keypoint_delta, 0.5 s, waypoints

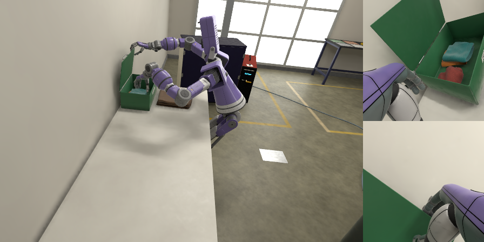R -364 616 1995, -70 68 -21, -65 -73 -20, 30, tips 15 25 124, 21 70 125, 4 69 125, -12 70 122. L -218 738 1539, 0 100 0, 76 0 -65, 75, tips 15 -2 124, 21 -92 125, 4 -92 126, -12 -92 121. Base. Camera 991, 5 54 84, 100 -9 0

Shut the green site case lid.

R526506500495495499501501501t500500500i500500500m500500500r500500500 L500499500497501502504501496t500499500i500501500m500501500r500500500 B500500500
